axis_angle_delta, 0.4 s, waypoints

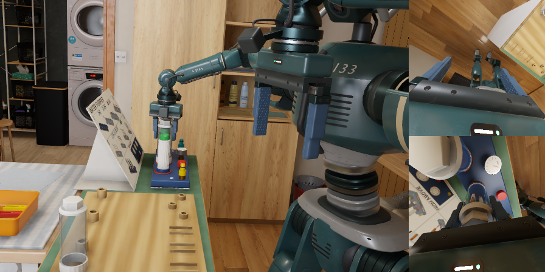R 211 -666 135, 0 -1 -100, -83 56 0, 56. L 362 207 374, 0 0 -100, 0 -100 0, 110. Base. Camera 713 658 515, -43 -87 -25, -90 43 7

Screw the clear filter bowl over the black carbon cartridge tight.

right rotation: 0.01 -0.01 -1.00 46.7; gripper: 5.3
left position: 0.0 0.0 0.0
base: 0.0 0.0 0.0
